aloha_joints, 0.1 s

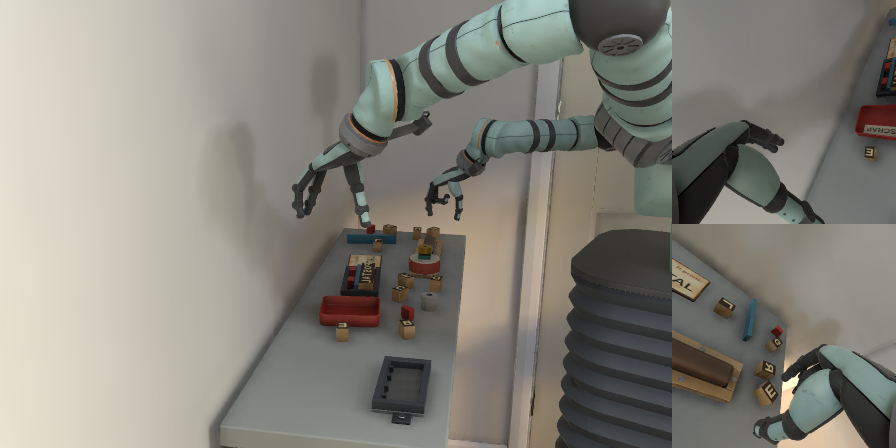R joints 50 51 -51 103 59 -84 84, 542 -190 64, -1 0 -100, 100 1 -1, 34, tips 12 7 105, 12 72 106, 5 37 62. L joints 44 123 -53 122 104 -37 36, 401 450 233, 0 0 -100, -100 0 0, 81, tips 13 10 103, 18 -89 104, 3 -90 105. Torso joints 269. Base. Camera -154 1268 513, 54 -79 -28, -83 -56 0
[0.777, 2.153, -0.933, 2.127, 1.812, -0.651, 0.634, 1.00, 0.013, 0.010, 0.103, 0.018, -0.089, 0.104, 0.003, -0.090, 0.105, 0.881, 0.882, -0.898, 1.794, 1.030, -1.471, 1.460, 0.43, 0.012, 0.007, 0.105, 0.012, 0.072, 0.106, 0.005, 0.037, 0.062, 0.269, 0.000, 0.000, 0.000]

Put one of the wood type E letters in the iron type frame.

[0.776, 2.152, -0.933, 2.126, 1.812, -0.651, 0.634, 1.00, 0.013, 0.010, 0.103, 0.018, -0.089, 0.104, 0.003, -0.090, 0.105, 0.892, 0.941, -0.900, 1.745, 1.136, -1.212, 1.027, 0.43, 0.013, 0.007, 0.105, 0.012, 0.072, 0.106, 0.005, 0.037, 0.062, 0.269, 0.000, 0.000, 0.000]
